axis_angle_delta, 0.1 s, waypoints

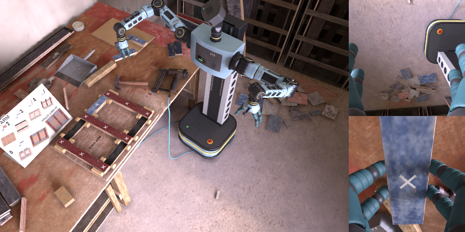R 291 -608 921, 1 1 -100, 35 94 1, 43, tips 18 -28 130, 19 30 131, -19 30 131, -19 -29 131. L 306 416 1046, 0 1 -100, 0 -100 -1, 112, tips 19 66 131, 19 -66 131, -19 -66 131, -19 66 131. Base. Camera 1302 716 2382, -45 -38 -81, -64 77 -1

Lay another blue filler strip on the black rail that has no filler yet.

right position: 0.1 0.3 0.2; rotation: -0.75 0.66 -0.01 0.4; gripper: 2.9; thumb: 0.0 3.3 -1.5; index: 0.0 -5.1 -3.0; middle: 0.0 -5.1 -3.0; ring: 0.0 4.9 -3.0
left position: 0.1 0.3 -0.2; rotation: -0.89 0.45 0.09 0.4
base: 1.0 1.1 1.8
